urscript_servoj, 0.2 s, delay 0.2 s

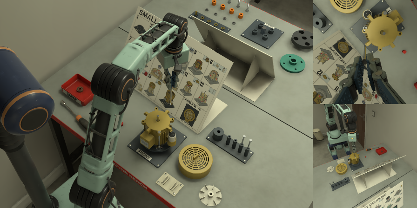R joints -18 22 -3 83 1 74 126, 528 134 333, 1 0 -100, -93 36 -1, 9. Torso joints 429. Base. Camera -235 -498 1458, 45 42 -78, 69 -72 1
servoj([-0.3109, 0.3884, -0.0608, 1.4540, 0.0182, 1.2953, 2.1906])
rq_move(239)
set_torso([0.429])
set_base([0.000, 0.000, 0.0000])

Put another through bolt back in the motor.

servoj([-0.4072, 0.3697, -0.0463, 1.5114, 0.0199, 1.2596, 2.3665])
rq_move(255)
